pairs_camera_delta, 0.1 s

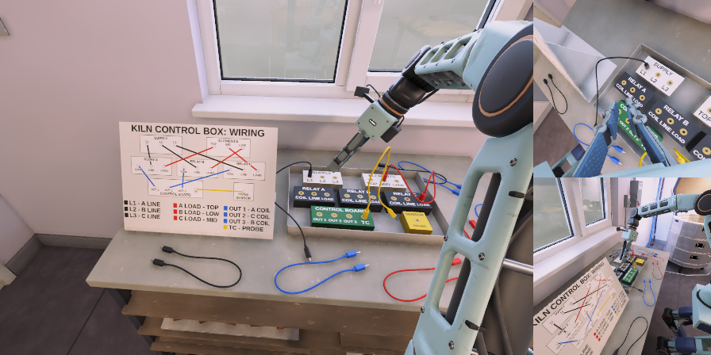R 188 -38 693, -45 62 64, 62 -30 73, 17. Base. Camera 588, 0 -77 -63

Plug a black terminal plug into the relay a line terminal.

position x=-31 y=+32 z=-25 rotation rx=-11.0 ry=+12.4 rz=-3.4 | base forward=+0 left=+0 turn_left=+0.0
